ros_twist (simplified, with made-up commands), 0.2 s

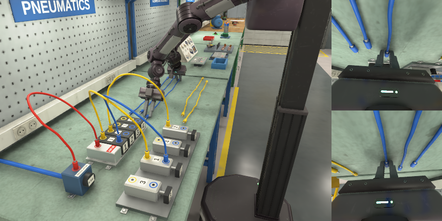R 511 -318 16, 0 -59 -81, 100 1 0, 13. L 511 223 16, 0 59 -81, -100 0 0, 16. Base. Camera 122 1131 510, 28 -85 -43, -95 -31 0

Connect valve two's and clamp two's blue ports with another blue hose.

right_twist: {linear: {x: 0.000, y: 0.000, z: 0.000}, angular: {x: 0.00, y: 0.00, z: 0.00}}
right_gripper: {position: 0.000}
left_twist: {linear: {x: 0.000, y: 0.000, z: 0.000}, angular: {x: 0.00, y: 0.00, z: 0.00}}
left_gripper: {position: 0.000}
cmd_vel: {linear: {x: 0.000, y: 0.000}, angular: {z: 0.00}}
